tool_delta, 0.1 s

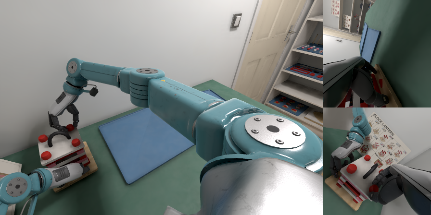R -352 415 431, -1 100 -1, -77 -1 -63, 21, tips 16 29 124, 24 65 125, 7 65 124. L -313 537 298, -29 86 42, -81 1 -58, 47, tips 10 -4 123, 13 -89 125, 6 -43 73. Base. Head -59 37. Camera 560, 0 60 80, 100 0 0

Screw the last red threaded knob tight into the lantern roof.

R499500501501500519483t501512496i499496498m499496499 L507502507499502501498t505499501i503502500m500500499 B500500500 E501500
